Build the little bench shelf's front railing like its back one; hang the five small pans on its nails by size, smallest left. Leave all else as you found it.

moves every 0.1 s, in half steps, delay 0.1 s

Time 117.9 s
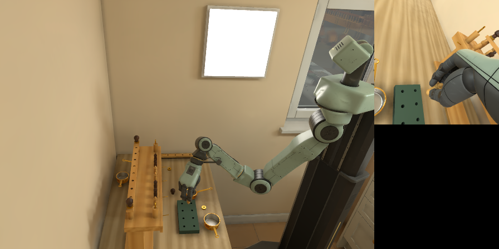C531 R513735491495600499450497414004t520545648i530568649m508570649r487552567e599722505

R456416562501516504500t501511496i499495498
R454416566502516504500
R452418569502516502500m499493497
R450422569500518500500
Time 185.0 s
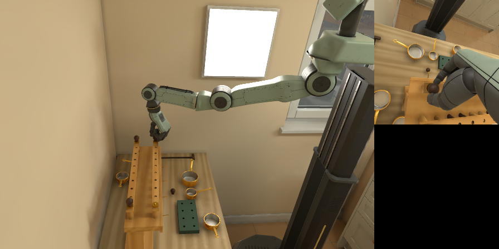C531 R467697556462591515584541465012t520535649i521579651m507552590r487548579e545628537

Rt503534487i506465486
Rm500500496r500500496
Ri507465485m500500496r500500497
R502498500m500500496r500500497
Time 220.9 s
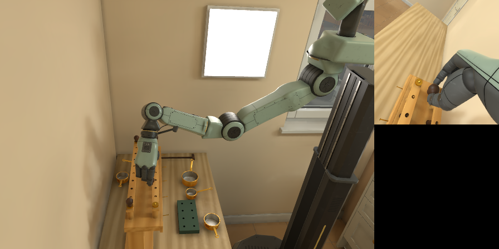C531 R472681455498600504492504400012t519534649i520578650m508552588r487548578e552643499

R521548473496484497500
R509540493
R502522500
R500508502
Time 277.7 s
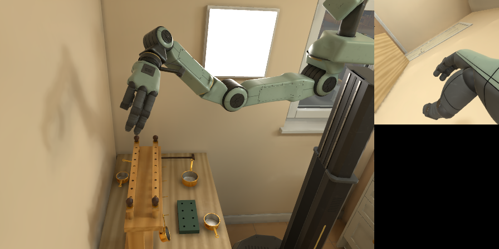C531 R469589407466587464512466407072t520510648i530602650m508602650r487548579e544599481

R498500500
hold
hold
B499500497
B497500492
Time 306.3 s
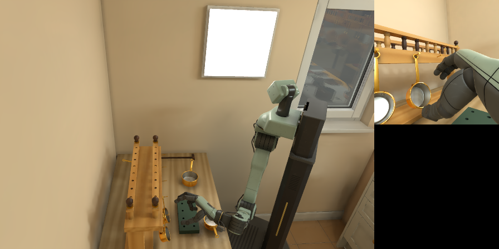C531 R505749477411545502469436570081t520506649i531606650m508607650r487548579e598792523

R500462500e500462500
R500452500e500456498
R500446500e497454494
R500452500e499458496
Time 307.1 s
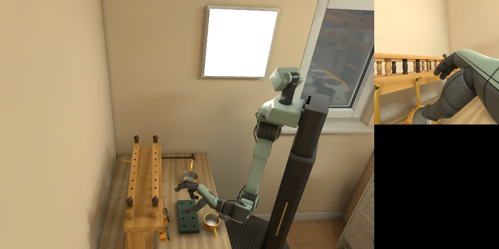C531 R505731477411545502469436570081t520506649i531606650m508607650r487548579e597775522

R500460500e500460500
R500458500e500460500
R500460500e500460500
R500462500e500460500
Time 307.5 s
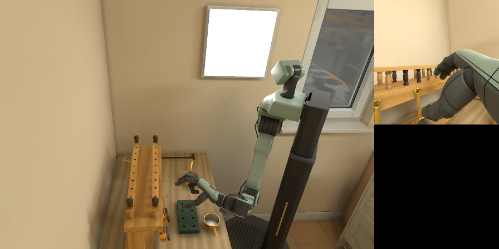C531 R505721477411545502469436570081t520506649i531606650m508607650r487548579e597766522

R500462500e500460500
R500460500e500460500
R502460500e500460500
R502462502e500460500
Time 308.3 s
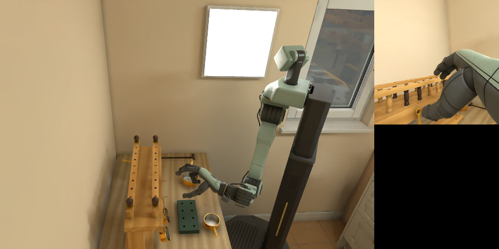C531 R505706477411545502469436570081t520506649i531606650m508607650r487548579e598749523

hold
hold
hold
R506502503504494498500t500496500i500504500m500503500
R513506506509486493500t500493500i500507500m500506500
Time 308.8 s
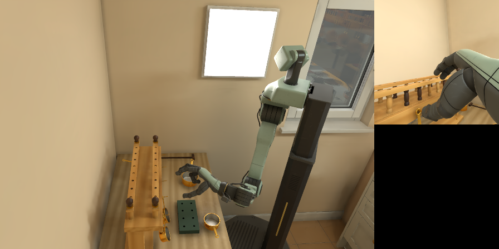C531 R505706477411545502469436570081t520506649i531606650m508607650r487548579e598748523

R519508508515478488500m500506500
R525512509520470483500
R532516510525464479500
R534520510527462478500
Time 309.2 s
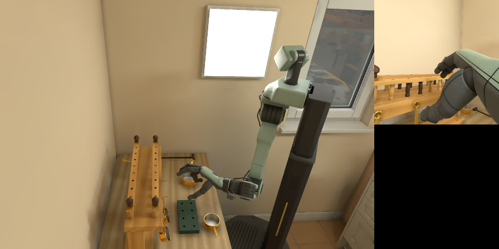C531 R509708477416554493452433557094t520499649i531613650m508613650r487548579e601753530

R532522512527460476500
R530524514525458477500
R532526514523458477500
R532528516523456477500
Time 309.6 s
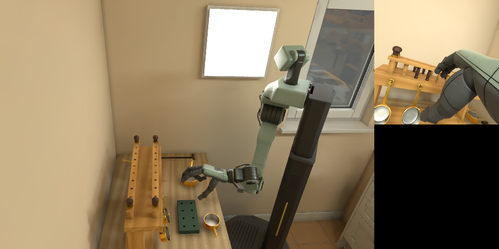C531 R517714479431570482428435524095t520499649i531613650m508613650r487548579e605757540

R532534514523454477500
R532540512523456477500
R534548510523456479500
R533554508526456481500
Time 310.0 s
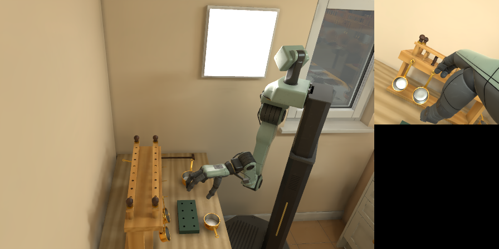C531 R525723482452584476416448486095t520499649i531613650m508613650r487548579e605759548

R533562506526456481500
R533566506525456479500
R533572508527456478500
R531578508527456478500
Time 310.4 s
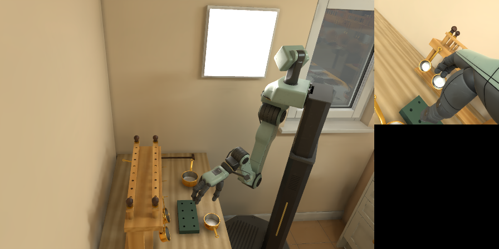C531 R534736484473594481421467449095t520499649i531613650m508613650r487548579e605760554

R529582508525458479500
R530582510521460479500
R526576511518466482500
R517566510512474484500
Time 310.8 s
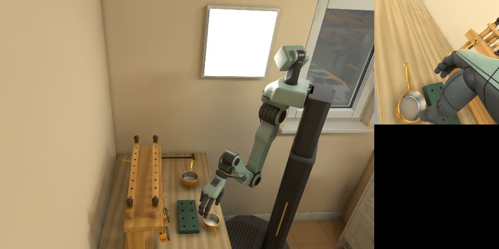C531 R540752486490599493436488424095t520499649i531613650m508613650r487548579e605761557

R509552507507486491500
R502536504
R502518500500500500500
R500506500
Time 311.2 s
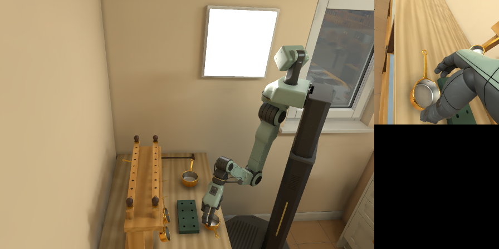C531 R544767488500600500449500414095t520499649i531613650m508613650r487548579e608762560

hold
hold
R500510500
R502522498500498500500
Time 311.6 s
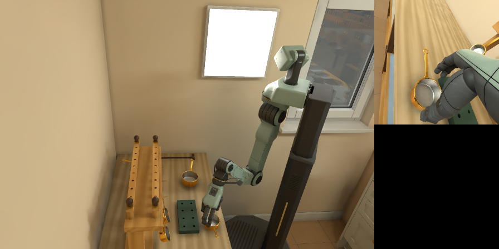C531 R544767488500600500449500414095t520499649i531613650m508613650r487548579e608762561

R502530498
R500530500t500502500i500499500m500498500
R500528500t500505500i500496500m500495500
R500522500
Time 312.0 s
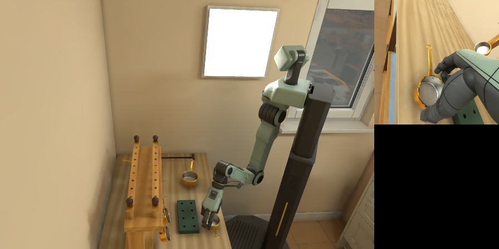C531 R544773488500600500450500413094t520499649i531613650m508613650r487548579e611762563

Rt500505500i500496500m500495500
R500504500t499505500i500496500m500495500
Ri500496500m500495500
Rt500504500i500496500m500495500
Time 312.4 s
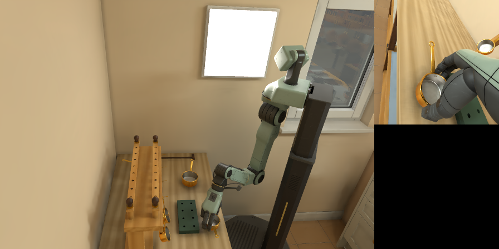C531 R544776488500600500450500414084t520505649i531608650m508607650r487548579e612762564

Rt500504500i500496500m500495500
Rt500499500i500496500m500495500
Rt500499500i500501500m500495500
Rt500506500i500498500m500498499
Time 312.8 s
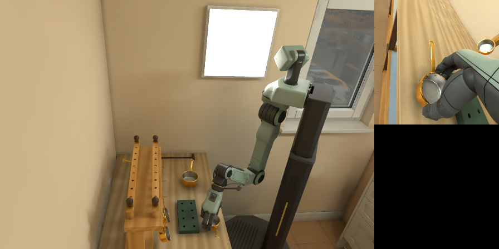C531 R544776488500600500450500414075t519507649i531603650m508600650r487548579e613762564

Rt501522499i499491500m500493498r500501497
Rt502535496i499484499m500487497r500500496
Rt503537495i499482499m500483497
Rt503537494i499480498m499481496r500500497
R500494500m499480495r500500497
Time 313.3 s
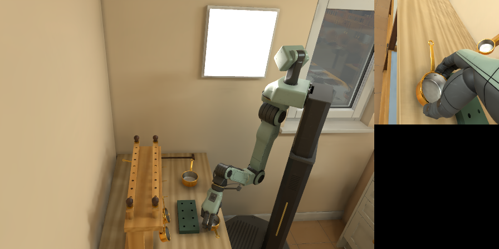C531 R544777488500600500450500414071t519511649i530602650m508600650r487549576e613762564

R500480500r500500497
R500462500498502500500t503537493m499480496r500501497
R500446498495512505500r500501497
R499434494489524509500
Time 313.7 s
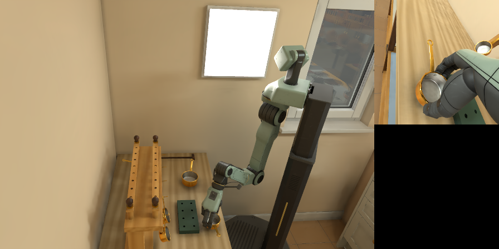C531 R544774488500600500450500414069t519512649i530601650m508599649r487549573e611762563

R501434494484534514500r500501497
R504440498480542517500
R506448501476546515500
R505458505474548516500r500502499
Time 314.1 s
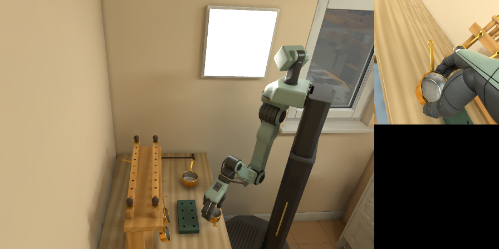C531 R544759487489599490430485430069t519512649i530601650m508599650r487550569e614762564

R497472510476548515500
R490480513476548515500
R480490517476548515500
R472500520476548517500
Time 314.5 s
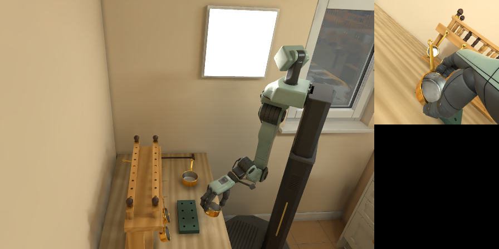C531 R543752488474594479415467460069t519512649i530601650m508599650r487552567e620763571

R464508521479546521500
R454512520479546525500
R446514519478544529500
R440516520478542531500
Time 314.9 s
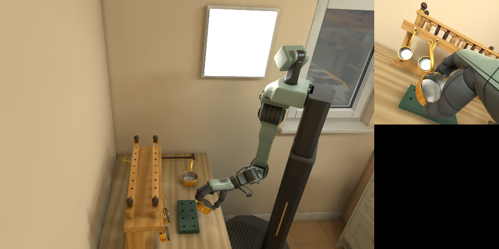C531 R534752493449583477414449504069t519512649i530601650m508599650r487552567e623762576

R430516521478538533500
R422512522479536537500
R415508525479534537500
R411506526478530535500
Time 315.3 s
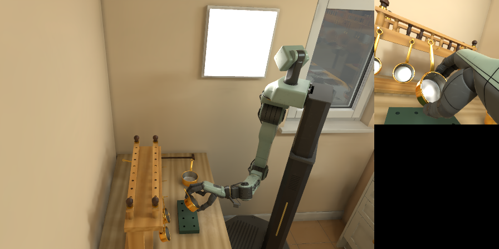C531 R520754497427566482432435533069t519512649i530600650m508599650r487552567e621763573

R415504525482522531500
R426502522487514522500
R443502513493508511500
R460502505
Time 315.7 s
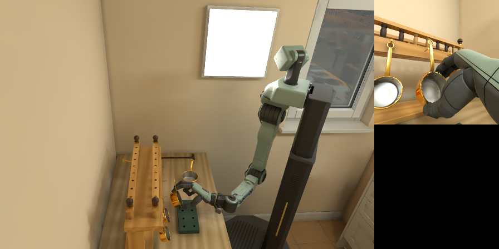C531 R501754502411544489458427554069t519512649i530600650m508599650r487552567e615762564

R478502501
hold
hold
hold
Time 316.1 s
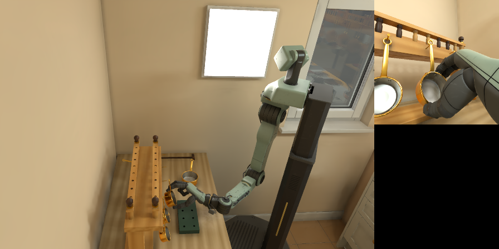C531 R494755503409541490461427556069t519511649i530600650m508599650r487552567e612762561

R492500503
R482502504
R480502503t502537493i500483498m499481496
R482502500
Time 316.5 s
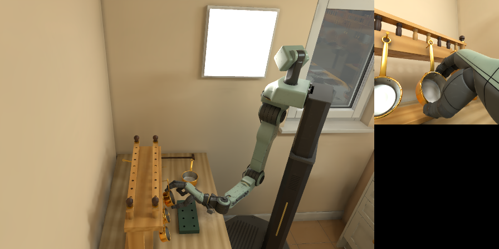C531 R491755503409541490461427556069t519511649i530600650m508599650r487552567e612762561

R484502500
R486502500
R492500499
hold
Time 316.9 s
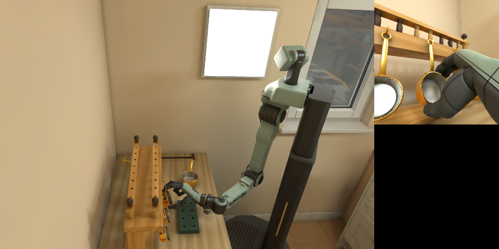C531 R488756503409541490461427556069t518511649i530600650m508599650r487552567e610762559

hold
R502502500
R500506500t502528496i500488499m499485497
Rt501510500i500496500m500495500
R500502502t500499500i500501500m500501500
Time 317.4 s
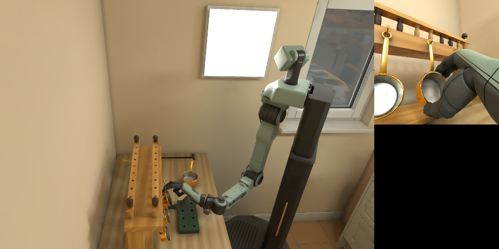C531 R488756503409541490461427556069t518511649i530600650m508599650r487552567e609762559

hold
R502500500i500501500m500501500
Rt500501500i500501500m500501500
Rt500498500i500503500m500503500
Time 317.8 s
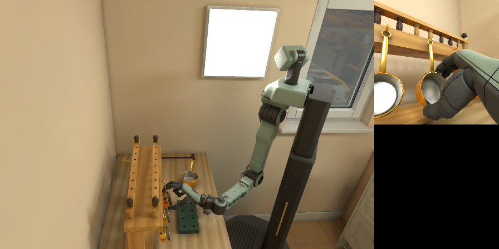C531 R488757503409541490461427556073t518509649i530602650m508601650r487552567e610762559

Rt500494500i500507500m500507500r500498503
Rt501491500i500510500m500509500r500497507
Rt501494500i500507500r500497508
Ri500502500r500499507
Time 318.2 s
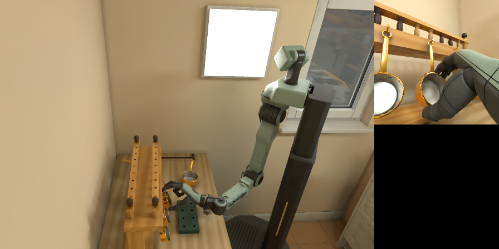C531 R488757503409541490461427556086t519503649i531609650m508608650r487550571e610762559

Ri500499500r500499505
Rt500501500
Rr500500502
hold
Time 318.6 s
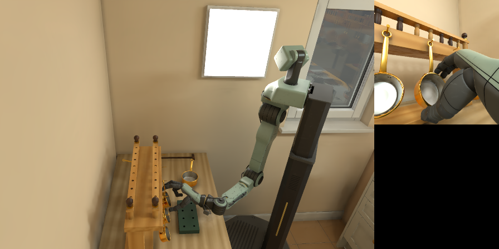C531 R488757503409541490461427556091t519501649i530611650m508611650r487548579e610762559

hold
hold
hold
hold
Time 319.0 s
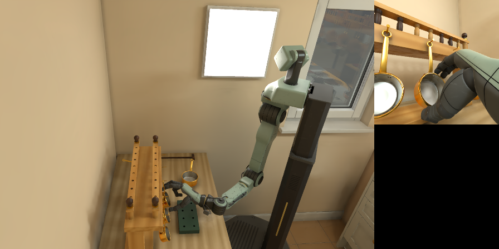C531 R488757503409541490461427556090t519501649i530611650m508611650r487549580e610762559

hold
hold
hold
hold
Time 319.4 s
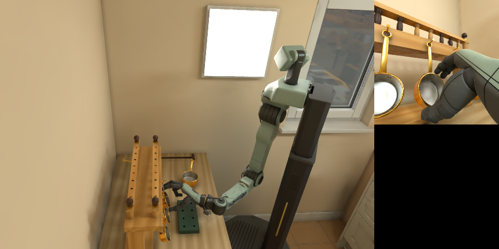C531 R488757503409541490461427556090t519501649i530611650m508611650r487549580e610762559

R516492502
R535484506t500499500i500501500m500502500
R549478506t500495500i500505500m500505500
R549472508498500502500t500493500i500506500m500507500
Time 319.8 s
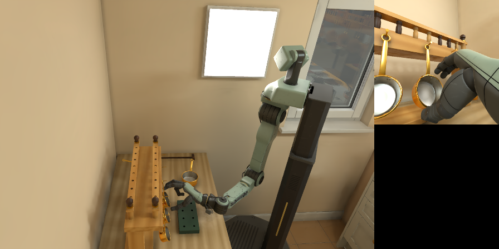C531 R490756503409541490461427556090t519501649i530611650m508611650r487549580e612762561

R532452512499498510500
R509430519502498516500i500502500
R487410524503496524500
R475398525504494528500
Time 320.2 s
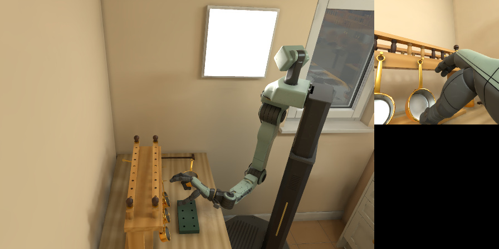C531 R498744506407535490465425556104t519494649i531617650m508618650r487549580e616762565

R471394528506494529500
R472394530508494531500
R472394530512494533500
R474392530516494532500
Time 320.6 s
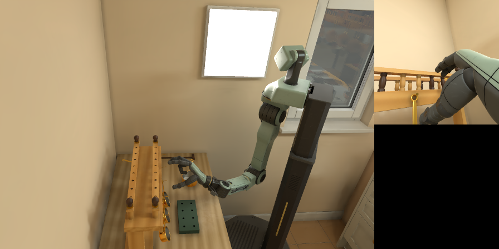C531 R493723511403518487478417552104t519494649i531618650m508618650r487549580e614762565

R474392532522494529500
R470394532526496529500
R466396535534496526500
R461400539541496523500
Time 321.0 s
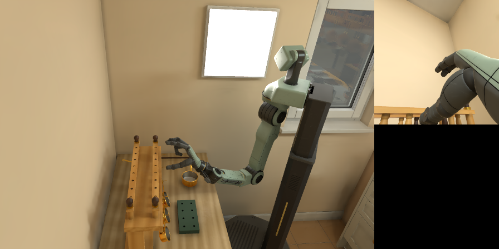C531 R487699518401498483495408538104t519494649i531618650m508618650r487549580e609762564

R451414545546500516500
R446432547549504508500
R455456540539504503500
R466480531526504497500
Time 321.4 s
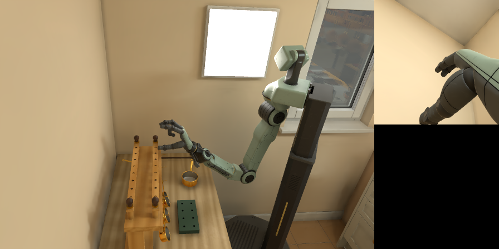C531 R476677528402491480509400501104t519494649i531618650m508618650r487549580e597760563

R473490524519504493500
R475492521517506494500
R473494524515506494500
R471494524518504496500
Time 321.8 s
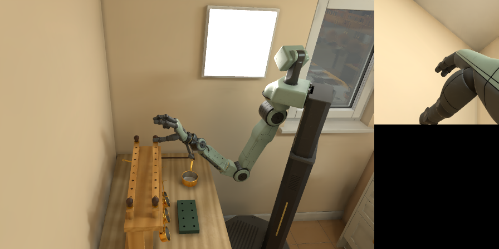C531 R470674533402497482506401485104t519494649i531618650m508618650r487549580e589758565

R457500540527506488500
R436506563538512479500
R424516580541514473500
R422526585540514469500
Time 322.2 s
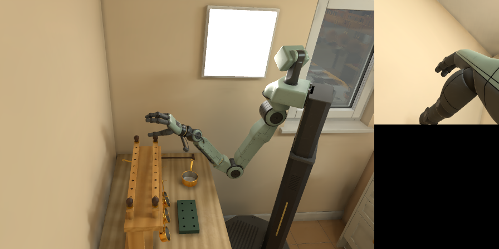C531 R461674541401507487498406467104t519494649i531618650m508618650r487549580e579754568

R428534584540512467500
R434540583540510463500
R440548582537508459500
R446554580537504457500
